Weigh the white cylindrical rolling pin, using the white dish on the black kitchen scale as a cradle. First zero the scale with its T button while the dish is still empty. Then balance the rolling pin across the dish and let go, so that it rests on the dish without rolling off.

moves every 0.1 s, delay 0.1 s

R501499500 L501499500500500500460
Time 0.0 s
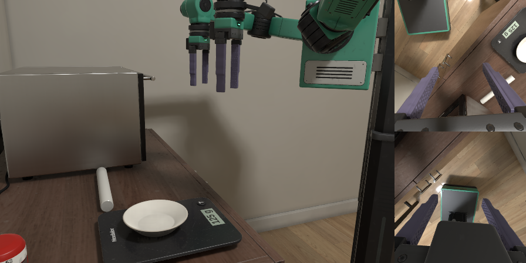C514 R501528512500600500542500591080e558477556 L517523430500600500458500409080e561467374

L500503497500496500460
L498509491500489500460
L494517482500481500460
R502499501 L490525474500474501460
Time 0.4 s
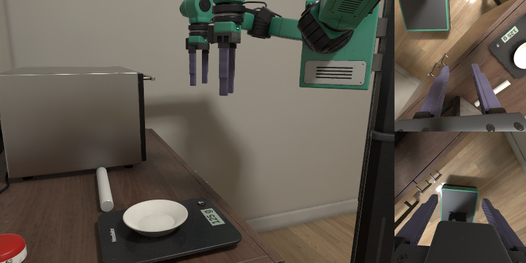C514 R501528512500600500542500591080e558477555 L515526428501600500469500405025e563466374

L488530469500471501500
L487533467500471500500
L486534466499471500500
L486534466499470501500
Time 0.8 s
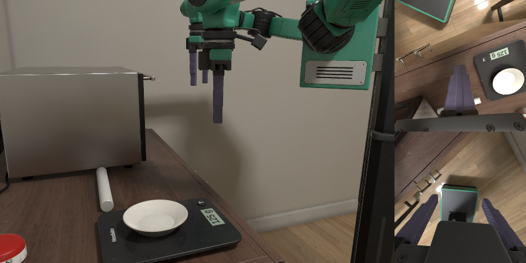C514 R502527512500600500542500591080e558477556 L509540414501600501512500401000e568463375

L487535467500470501500
L488535469500470501500
L491536476499470501500
L494538484499470501500
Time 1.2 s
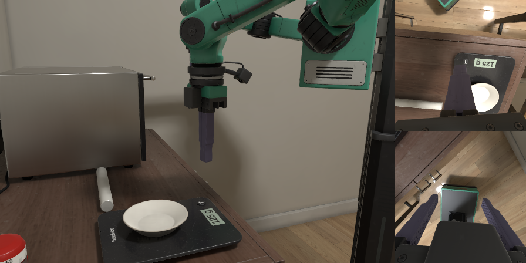C514 R501527512500600500542500591080e558477556 L503556399501600501556500417000e564464374

L496536491499474501500
L499531497500480501500
L500524500500488501500
L501517501500495501500
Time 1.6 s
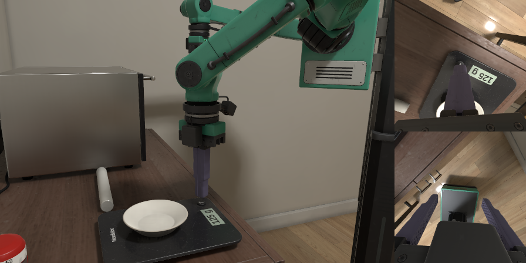C514 R501528513500600500542500591080e558477556 L502572395501600500581500441000e557469374

L501509501
L502503501
R501500500
hold
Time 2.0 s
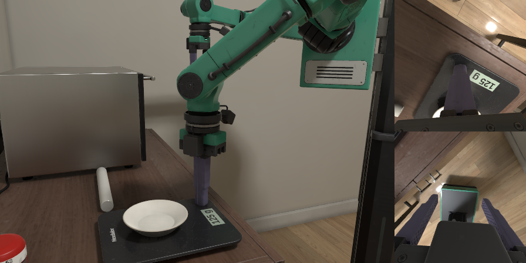C514 R502527513500600500542500591080e558477556 L502575396499600500583501444000e555471374

L502502501500500499540
L501497501500500499540
L501489501500501500540
L495477504502498499540
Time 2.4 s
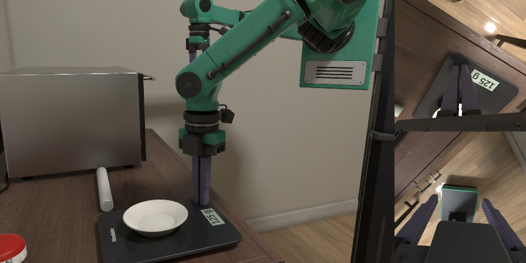C514 R501528512500600500542500591080e558478556 L502574396500600500583500444019e555471374

L486467509505493497514
L475472515509487495500
L463486520513483493500
L456496523515481493500
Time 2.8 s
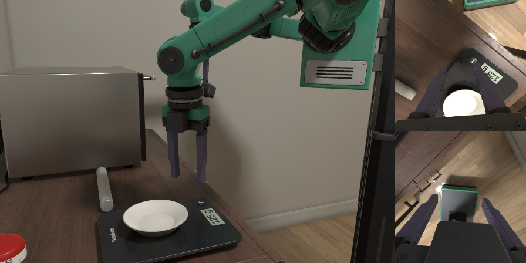C514 R502527513500600500542500591080e558477556 L493563400505599510590500456048e554471374

L454499524516480495500
L455499525516480496500
L456499525516480498500
L456499525516480500500
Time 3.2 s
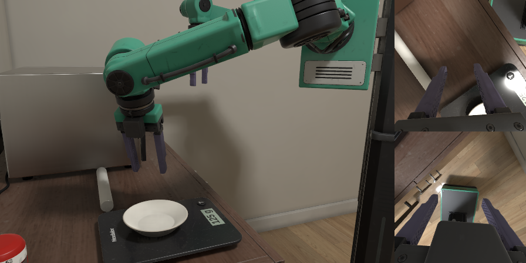C514 R501528512500600500542500591080e558477556 L470563412506592539599499488048e537491379

L454499525516480501500
L455500523516480502500
L458502522516480503500
L468507517514482504500
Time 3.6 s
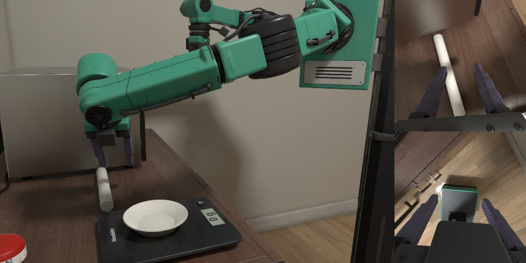C514 R501528512500600500542500591080e559477556 L453563421493581558599498514048e529500385

L483512509511485504500
L494511503507490503500
hold
hold
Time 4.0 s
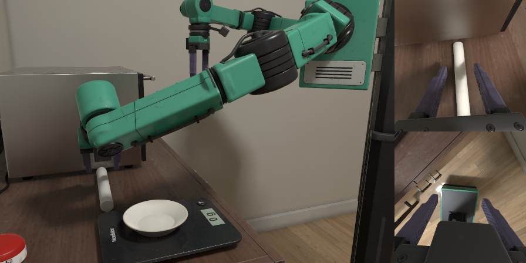C514 R502528512500600500542500591080e558477556 L445567424479571567595498532048e529506388

hold
L502500501500500501500
hold
L502500500
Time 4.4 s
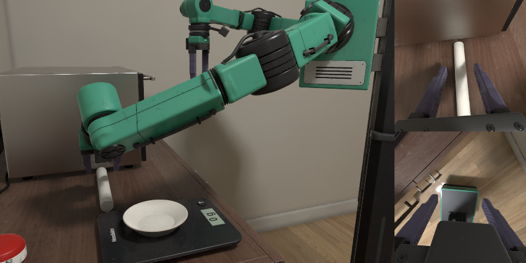C514 R501528513500600500542500591080e558477556 L445568425478571567595499532048e529506388

L501504500
L501510500
L502515500500500501500
L502517500
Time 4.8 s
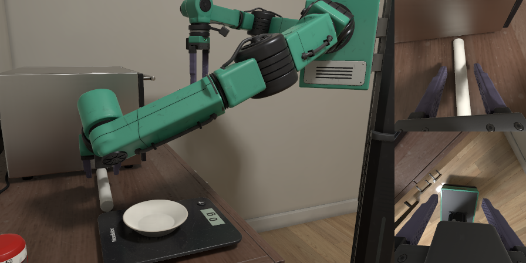C514 R501528512500600500542500591080e558477556 L445571424478571567595499532048e529508389

L501514499
L502510500
hold
L502500501
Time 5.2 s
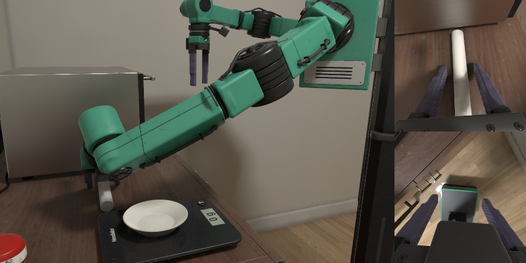C514 R501528512500600500542500591080e558477556 L445577424477570567595500532048e528511391

hold
L501499500499499500460
L501499500499499500460
L502499500500500500460
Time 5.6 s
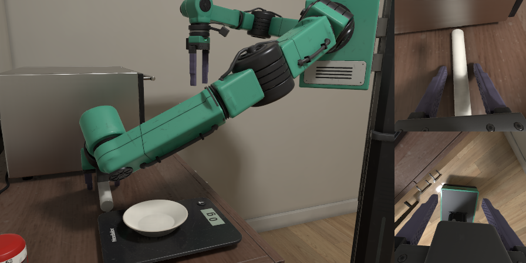C514 R501528512500600500542500591080e558477556 L445577424477571566594500533048e528511391

L502498500500500500464
hold
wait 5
L502498501
L503497501
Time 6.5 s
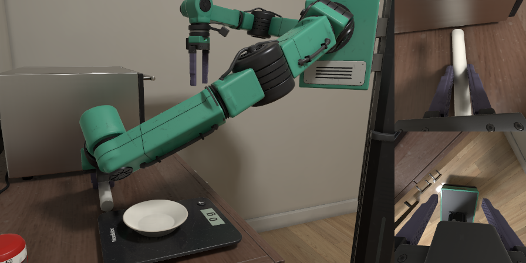C514 R501528512500600500542500591080e558477556 L445577424477571566594500533024e528511391

hold
hold
hold
L503490499
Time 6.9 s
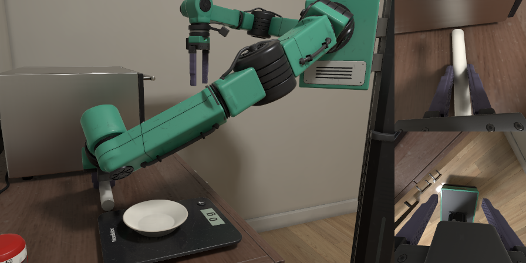C514 R501528512500600500542500591080e558477556 L446577424477571566594500533024e529511390

L505481497
L508470492
L512461488
L518461481501501500500
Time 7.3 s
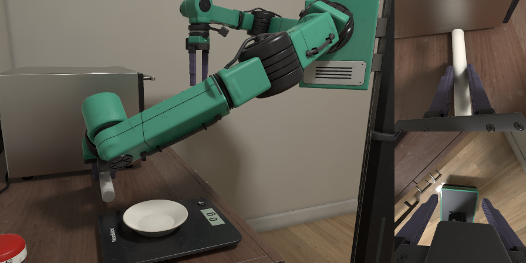C514 R501528512500600500542500591080e558477556 L447570422476571566594500533024e531506386

L524468473
L528479467
L531490463e516466490
L532497462
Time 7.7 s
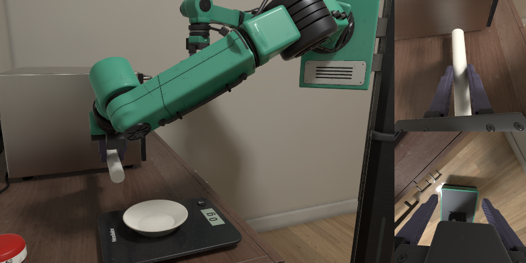C514 R502528512500600500542500591080e558477556 L456557411477571567594500533024e539489378

L532499461
L533500461
L532500462500500500500
L530503464
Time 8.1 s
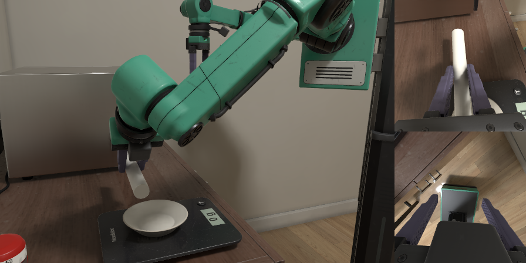C514 R501528512500600500542500591080e558478556 L470556393477570567594500533024e545478375

L526507468500501500500
L517512480
L508515493
L503510499
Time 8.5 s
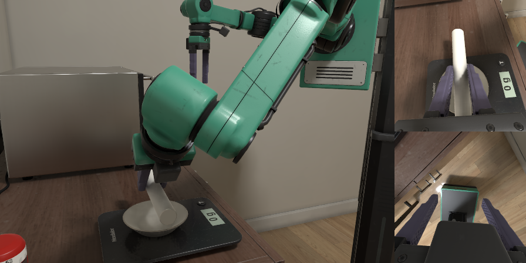C514 R502528512500600500542500591080e558478556 L480559380477570568595500532024e546479375

hold
hold
hold
L501504501499500500500
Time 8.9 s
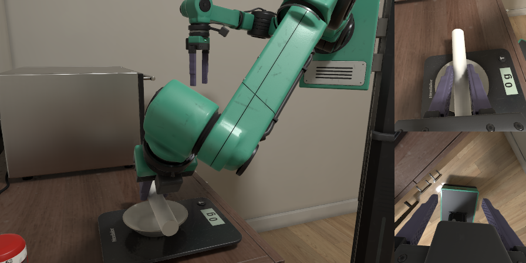C514 R501528512500600500542500591080e558478556 L481562379477570567595500532024e546480375

L501510501498499500500
L501511501
L501507501
L501503500
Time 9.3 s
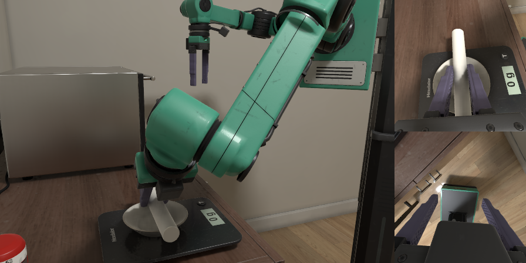C514 R501528512500600500542500591080e558478556 L480566379477571566594500533024e545482375

hold
hold
hold
L502500500500500499536
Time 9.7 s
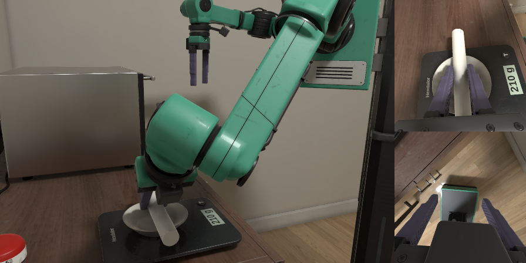C514 R502528513500600500542500591080e558478556 L480567379476571566594501533024e545483375

hold
hold
L501499501
L501497500
